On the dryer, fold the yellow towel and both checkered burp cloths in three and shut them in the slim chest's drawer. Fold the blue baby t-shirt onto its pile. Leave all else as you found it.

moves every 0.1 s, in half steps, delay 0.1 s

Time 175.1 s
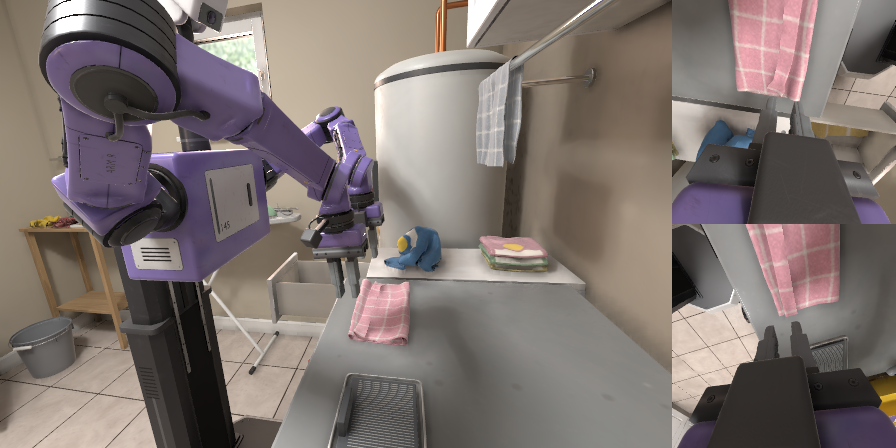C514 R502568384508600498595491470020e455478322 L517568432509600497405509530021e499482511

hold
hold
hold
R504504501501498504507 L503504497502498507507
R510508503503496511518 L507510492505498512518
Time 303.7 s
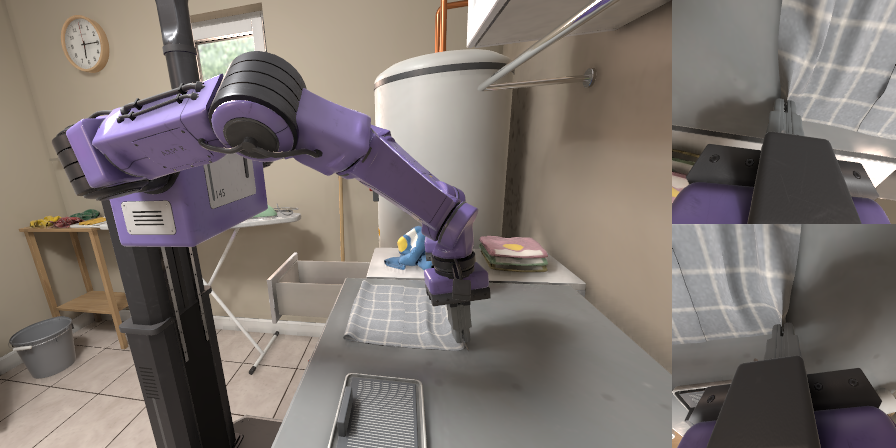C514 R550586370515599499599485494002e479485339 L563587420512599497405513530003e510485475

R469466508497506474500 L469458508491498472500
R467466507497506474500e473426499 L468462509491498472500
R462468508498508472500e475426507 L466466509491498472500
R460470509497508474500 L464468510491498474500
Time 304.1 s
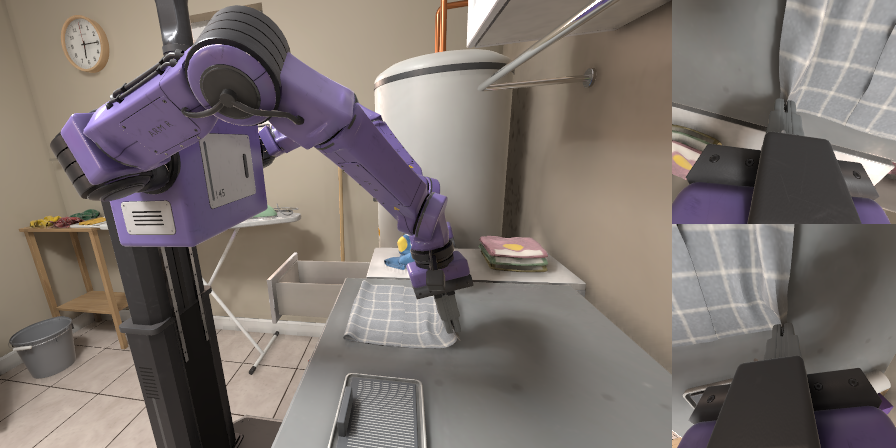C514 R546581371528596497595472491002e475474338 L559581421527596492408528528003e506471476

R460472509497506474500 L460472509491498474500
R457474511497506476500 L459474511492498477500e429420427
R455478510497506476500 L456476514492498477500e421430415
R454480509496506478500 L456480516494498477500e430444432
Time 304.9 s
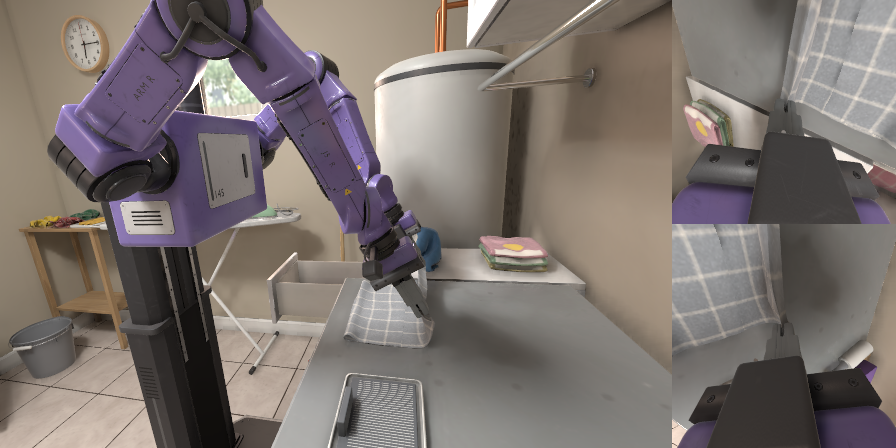C514 R533574374551586491585448486002e469460343 L546574425550586487418552524003e492454465

R457506512496508478500 L455504510492498477500e529516544
R455508512496508478500 L455508510492498477500e528522531
R455510512497508476500 L454512509492498477500e526526518
R455514512496506478500 L455514510493498479500e523528507
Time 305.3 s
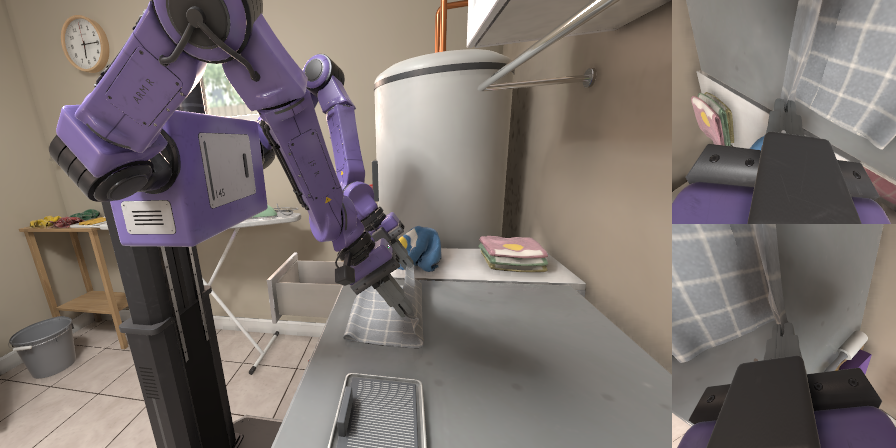C514 R526575376560579487578439485002e471463341 L540575427559579485424561521003e497457471

R457518512496504478500 L457516511493498479500
R459522511495504480500 L459520511495498482500
R461524512495502482500 L461524512495496482500
R466522509496502484500 L466524509496498484500
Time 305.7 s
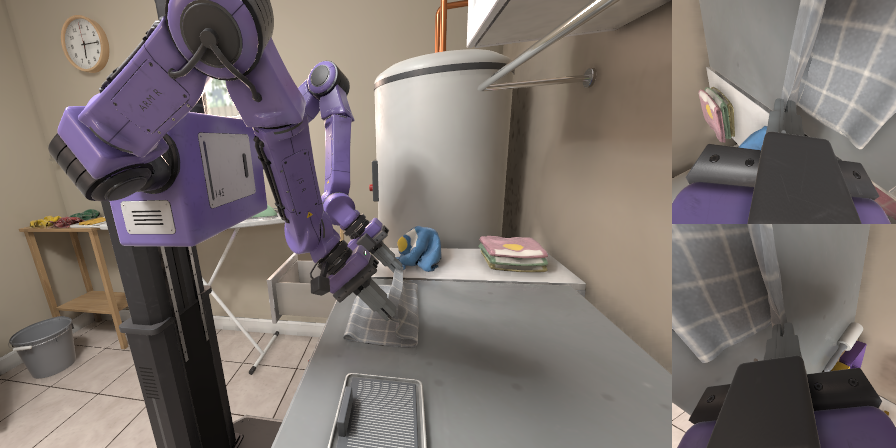C514 R519578378568571484569430484002e474468342 L533578428568571483431570518003e500461470

R473520507498502487500 L473520507498498487500
R482512505 L482512503
hold
hold
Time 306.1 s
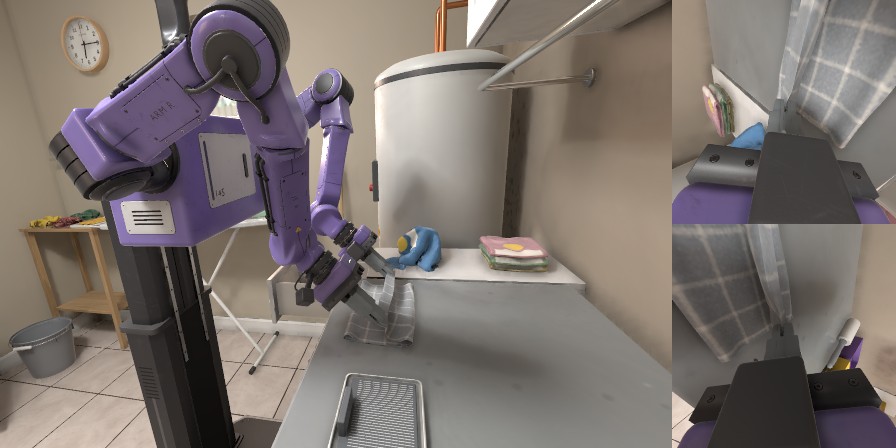C514 R516580379572567483565426484002e477472344 L529580429572567483435574516003e501465467

L498502501
R500500500
hold
hold
R498502499499500498500 L498502501499500498500
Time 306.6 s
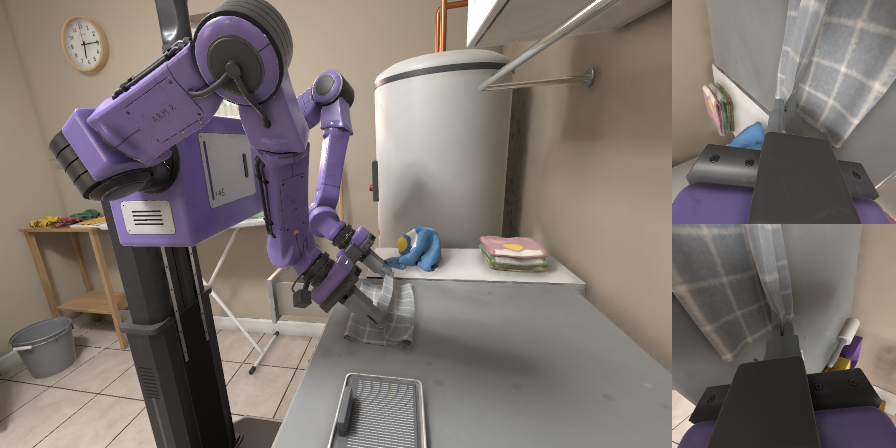C514 R515581379572567483565426484002e477472344 L529581429572567483435574516003e501466467

R496504501497500495500 L493504502497500495500
R493508502496500491500 L488508505496500491500
R491512504498500487500 L484512506497500489500
R488514505496500484500 L481514507496500484500
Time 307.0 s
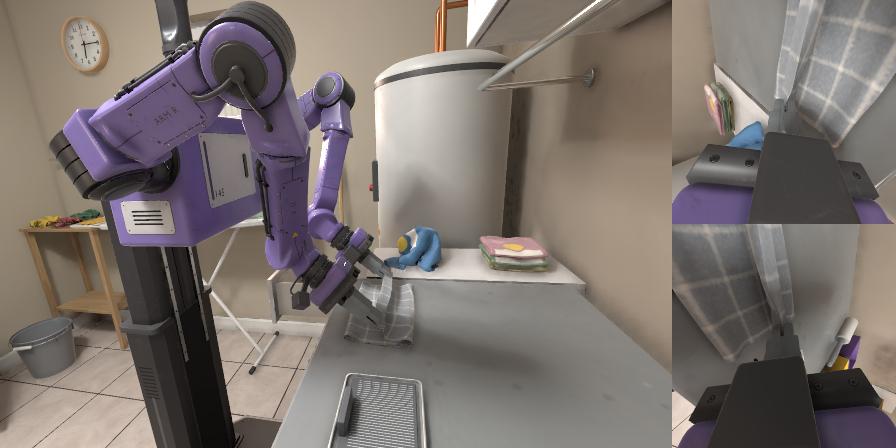C514 R515582379574564482562423485002e478475345 L528582430575564482438577515003e502468466

R484516506496500484500 L479514507496500484500
R484514506494500484500 L479514507497500482500
R483512508496500484500e516548511 L479512507496500484500
R483510508496500484500 L482512505496500486500
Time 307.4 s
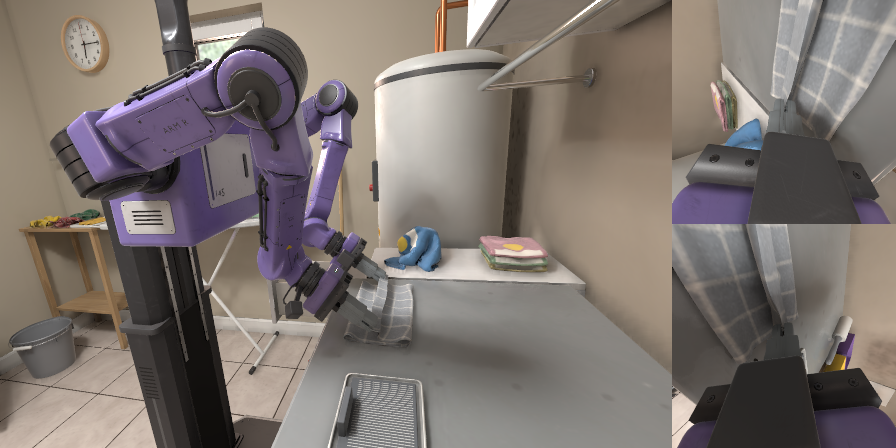C514 R512584380580557480555418487002e481481348 L524584431580557481445582514003e503474462

R486510506498500487500 L484508504497500489500
hold
L494504500499500496500
hold
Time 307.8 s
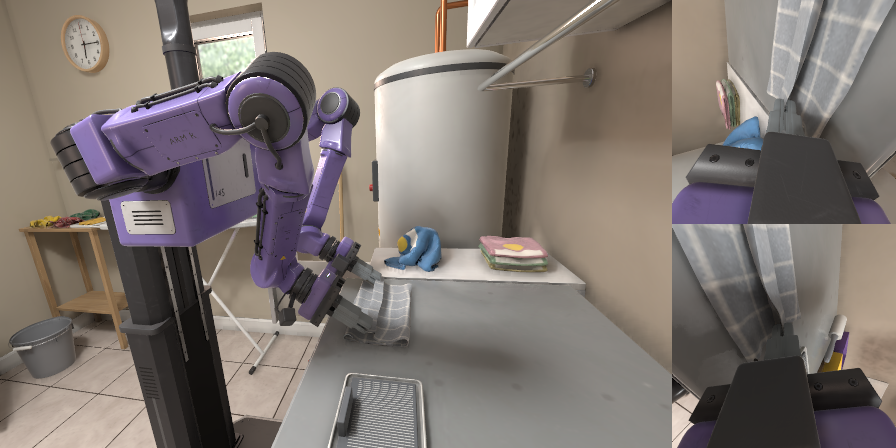C514 R511585380582553480552415487002e482486348 L523585431582554480448584513003e504478460

hold
hold
hold
R502496499500500500507 L502496501500500500506
R504492499500500500522 L504492499500500500522
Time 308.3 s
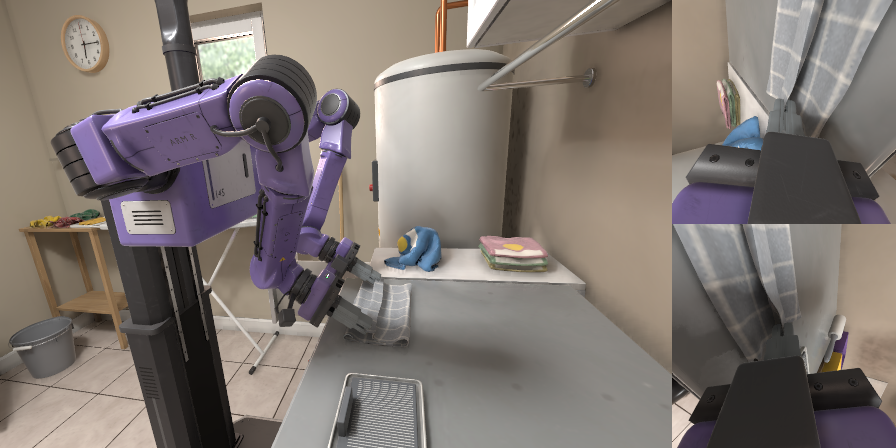C514 R511585380582553480551415487009e482486348 L523585431582553480448585513005e504478460

R507486498 L508486500
R509482498500500500517 L511482499500500500517
R511480497 L511478497
R511478497500500500509 L512478495500500500508
